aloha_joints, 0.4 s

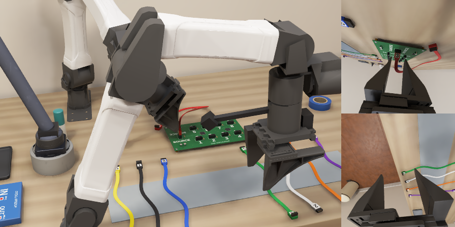R joints 1 22 76 79 91 -1, 398 -298 125, 4 -2 -100, -3 100 -2, 75. L joints 61 5 123 29 130 56, 297 46 42, 71 6 -71, -7 100 1, 30. Camera 131 -959 630, 14 87 -48, 98 -17 -2
[1.056, 0.085, 2.153, 0.504, 2.269, 0.972, 0.40, 0.016, 0.392, 1.324, 1.386, 1.590, -0.014, 1.00]

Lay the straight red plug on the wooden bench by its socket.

[1.027, 0.119, 2.174, 0.411, 2.246, 0.940, 0.40, 0.016, 0.392, 1.323, 1.386, 1.590, -0.015, 1.00]
